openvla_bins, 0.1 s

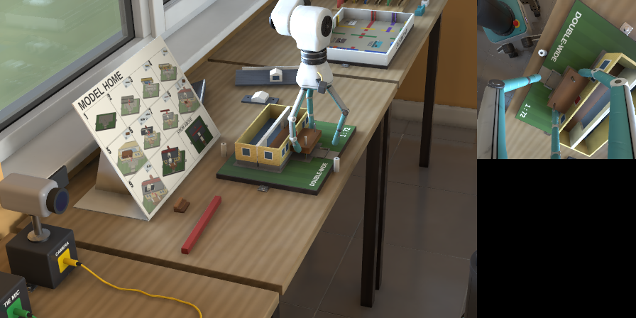R 189 -48 1922, 8 88 47, -92 -12 37, 98, tips 0 -45 199, 54 28 200, -54 28 200. Base. Camera 1750, -4 -87 -48

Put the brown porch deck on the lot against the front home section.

128 130 129 128 128 128 121 128 128 128 128 128 128 128 128 128 128 128 128
